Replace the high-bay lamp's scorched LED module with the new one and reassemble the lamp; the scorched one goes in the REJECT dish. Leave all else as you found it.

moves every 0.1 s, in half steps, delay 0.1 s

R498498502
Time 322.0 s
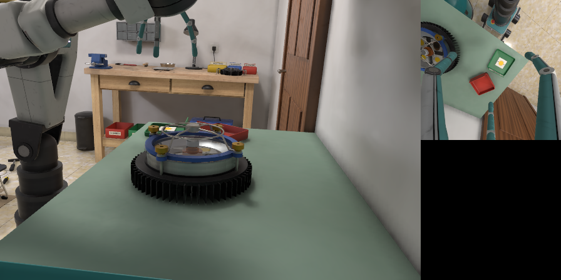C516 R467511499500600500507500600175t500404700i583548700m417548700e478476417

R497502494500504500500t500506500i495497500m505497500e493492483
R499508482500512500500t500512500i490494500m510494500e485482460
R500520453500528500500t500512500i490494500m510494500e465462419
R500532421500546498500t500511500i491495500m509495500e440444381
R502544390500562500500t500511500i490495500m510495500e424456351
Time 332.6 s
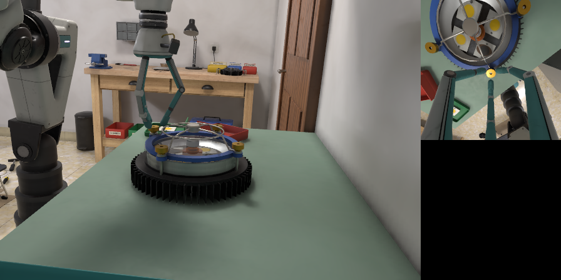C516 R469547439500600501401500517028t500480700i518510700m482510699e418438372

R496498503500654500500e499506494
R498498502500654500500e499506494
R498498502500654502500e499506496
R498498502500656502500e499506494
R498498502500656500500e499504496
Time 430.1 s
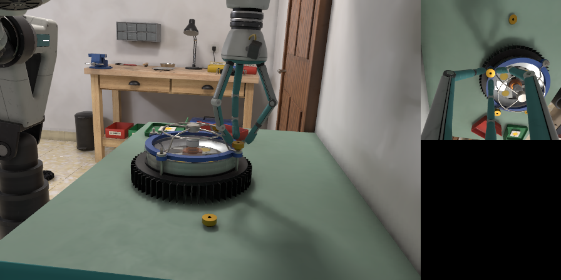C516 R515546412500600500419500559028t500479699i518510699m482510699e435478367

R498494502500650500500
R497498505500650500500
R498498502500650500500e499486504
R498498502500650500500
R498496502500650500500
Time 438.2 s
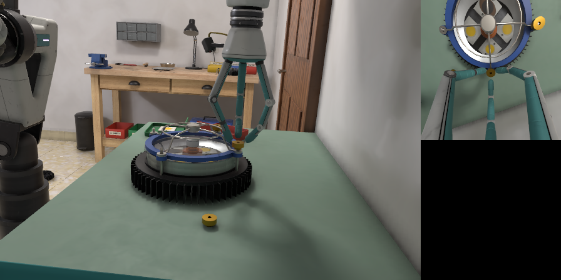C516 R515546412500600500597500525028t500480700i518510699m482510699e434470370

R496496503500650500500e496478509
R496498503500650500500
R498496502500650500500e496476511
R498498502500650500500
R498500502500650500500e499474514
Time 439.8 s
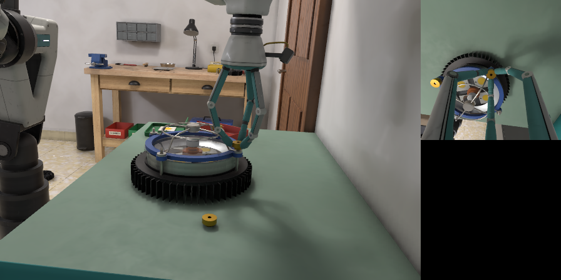C516 R515549412500600501456500410018t500485699i514508699m486508699e432459375

R498496500500452500500i480488492
R498496500500404500500m519490493e506526487
R498496500500366498500
R498496500500350498500e505532483
R498496500500346498500
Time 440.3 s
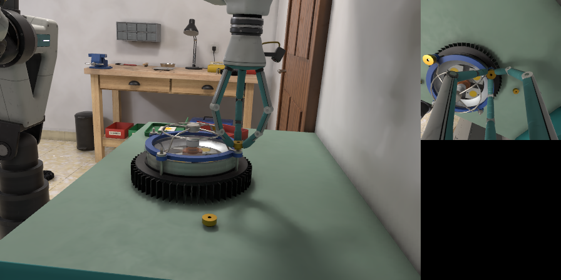C516 R515549412500600500519500402018t500485699i513509699m486507699e433463373

R498496502500346500500e506530487
R498496500500346500500i482486492m520492492
R498496502500346500500e506530489
R498496502500344500500
R498496502500344500500e504526491
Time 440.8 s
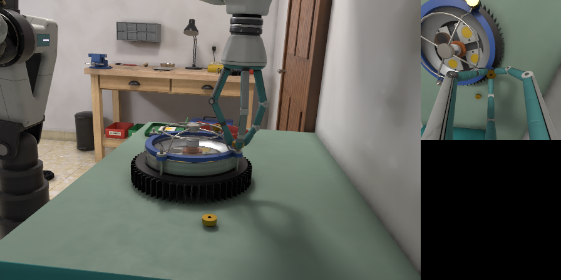C516 R515549412500600500596500473018t500485699i514508699m487508699e433469370

R498496502500344500500
R499496504500346500500e505520495
R499496504500346500500
R499496504500346500500e503522493
R497496505502344500500
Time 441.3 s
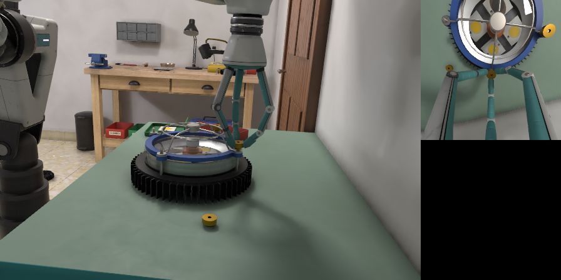C516 R516549412500600500558500581018t500485699i514508699m487508699e434474368

R496496503500344500500e503522493
R496496503500344500500
R496496503500344498500e501518494
R496496503500346500500
R496494503500346500500e501518496
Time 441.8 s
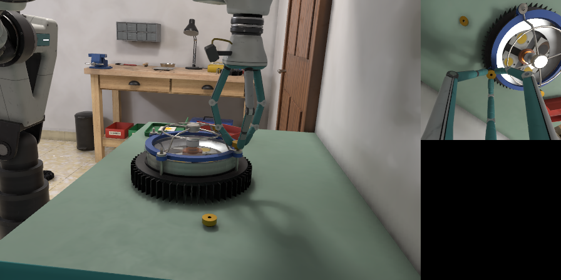C516 R516549412500600500453500588018t500485699i514508699m487508699e435478367

R496494503500346500500
R496492503500344498500e501516496
R496494501500344498500i479488492m518490493e503516493
R496494503500352500500
R496494501500394500500
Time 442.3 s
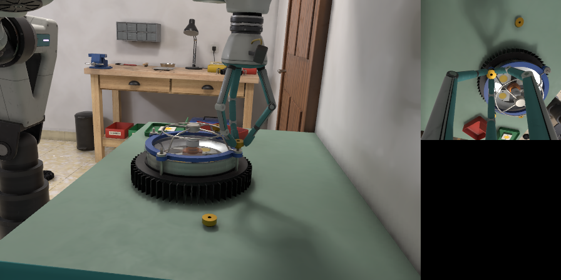C516 R516548412500600500400500499018t500486699i515507699m488509698e435481366

Ri478488491
hold
hold
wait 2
R496488503
R496478503
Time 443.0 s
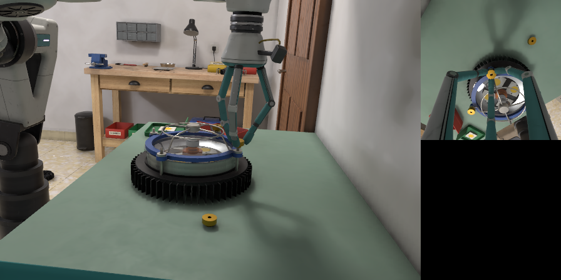C516 R516548412500600500401500483018t500486699i515508699m487508698e435482366

R498468502
R498464502500506500500m517489493
R507462503500536500500e506478513
R514462501500572500500e511476518
R535478500498608500500e522476531
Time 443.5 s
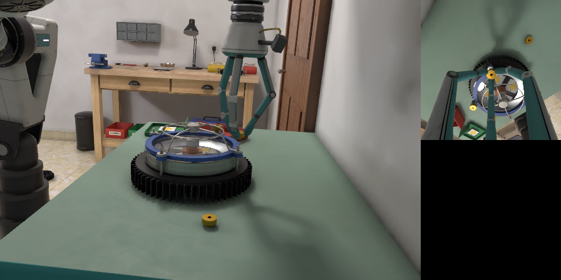C516 R516542412500600500400500494018t500486699i515508699m487508698e436478368

R552502497498628500500e533488539
R570524495500638500500e543498545
R578534494500640500500e548504552
R574540495500640500500
R568546496498642500500
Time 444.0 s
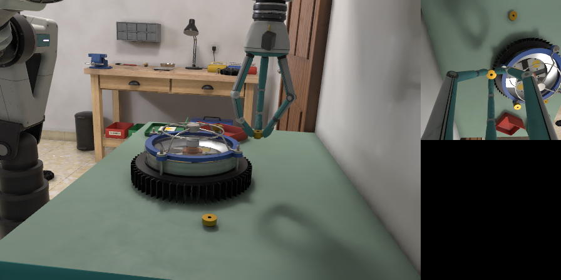C516 R528544410499600501435499576018t500486699i515508699m487508698e444477377

R558554497498642498500t501515495i478488490e543524545
R550558497498642498500e536524540
R538564499498642498500e531522535
R526568499500640500500e527526528
R514574501500634500500e519528517
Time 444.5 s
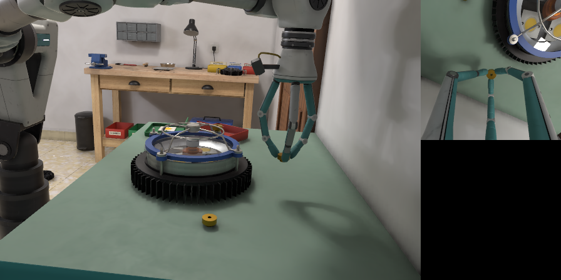C516 R541558409499600500540500592018t500486699i514508699m487508699e451481385

R508572501500622498500e516528509
R500560502500586498500e509522504
R498542502500548498500
R496524503
hold
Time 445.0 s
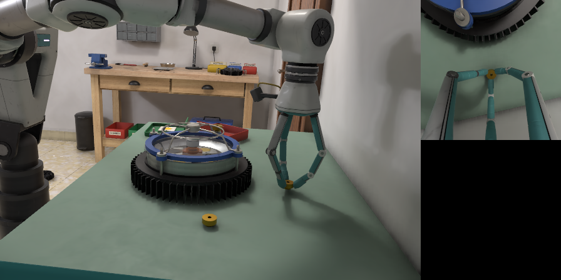C516 R542570409500600500583500556018t500486699i514508699m487508699e453484386

hold
hold
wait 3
Rt501515495i479487491m518491493
hold
R496500503
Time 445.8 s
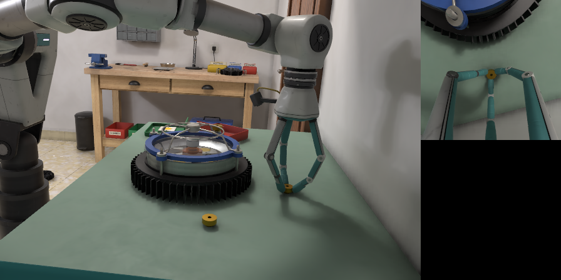C516 R542571409500600500583500555018t500486699i514508699m487508699e453484386

hold
hold
R498498502t501511496i484490493m513493495
Rt500504499i494497498m505498499
Rt500499500i501500500m499500500
Rt500499500i501501500m499500500
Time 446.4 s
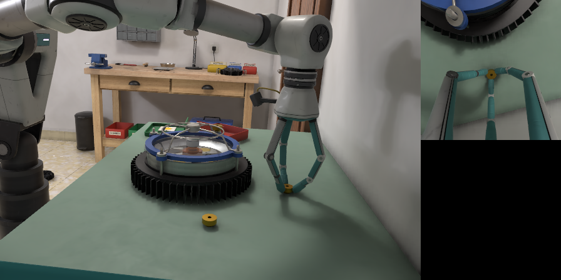C516 R542571409500600500583500555021t500484699i516509699m486509699e453485386

Rt500498500i501501500m499501500
Rt500498500i501501500m498501500
Rt500494500i504502500m496502500
Rm496502500
Rt500496500
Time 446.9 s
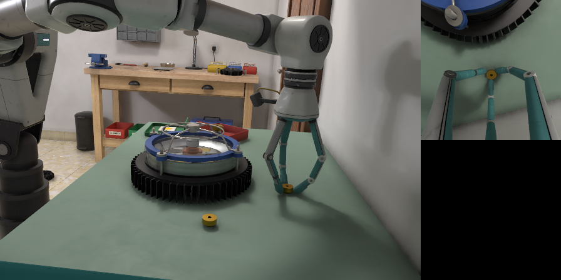C516 R542571409500600500583500555032t500478699i520511699m481511699e453485386

R496486501500502500500
R496470501500506500500m499500500
R498442502500524500500
R498412502500550500500
R492388512500582500500t500502500i497499500m502498500e495444517
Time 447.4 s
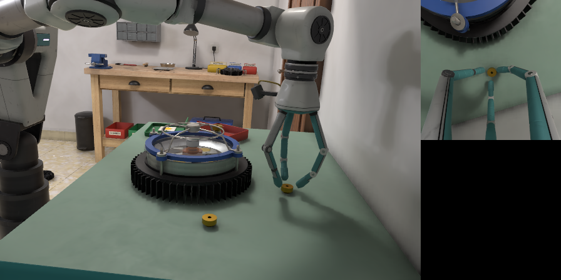C516 R542564409500600500589500545034t500477699i520511699m480512699e452481386

R478374524500608500500t500507498i491495497m509495497e489430516
R456382547500626502500t500502499i497498499m503498499e475424509
R432408571500632502500t500498501i503502501m497502501e465422500
R411438593500630502500i505503502e460426495
R399462606498626502500e457430496
